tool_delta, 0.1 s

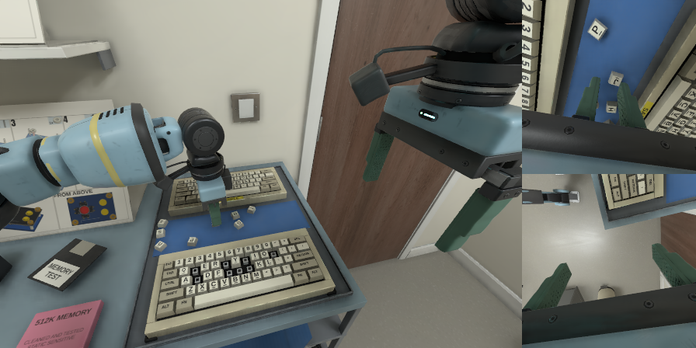R 175 170 190, 0 100 -1, -22 1 97, 110. L -107 355 343, 0 100 -1, -35 1 94, 25. Camera 401, 0 57 82, 100 0 0

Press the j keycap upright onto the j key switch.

R500499500 L502509502500500511500
